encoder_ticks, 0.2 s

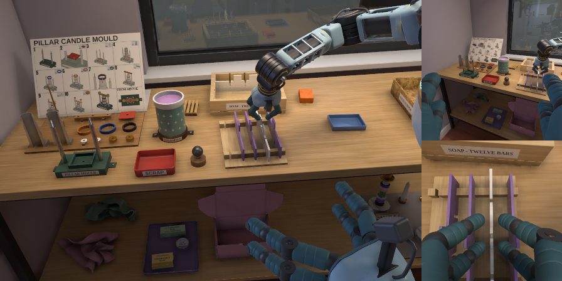R joints 65 50 -82 107 -133 101 35, 476 -296 110, 17 -47 -86, -94 -35 0, 14, tips 19 -15 131, 19 15 131, -19 15 131, -19 -15 131. L joints -28 19 67 129 124 -86 36, 316 358 348, 70 -71 -8, -72 -70 -2, 112, tips 19 66 131, 19 -66 131, -19 -66 131, -19 66 131. Torso joints 740. Base. Camera 319 673 677, 27 -78 -57, -95 -30 -5
2783,2620,1110,3264,530,3199,2452,14,19,-15,131,19,15,131,-19,15,131,-19,-15,131,1732,2263,2812,3520,3456,1074,2454,112,19,66,131,19,-66,131,-19,-66,131,-19,66,131,740,0,0,2048

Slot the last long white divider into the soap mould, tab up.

2746,2601,1086,3223,494,3150,2464,14,19,-15,131,19,15,131,-19,15,131,-19,-15,131,1732,2263,2812,3520,3456,1073,2454,112,19,66,131,19,-66,131,-19,-66,131,-19,66,131,740,0,0,2048
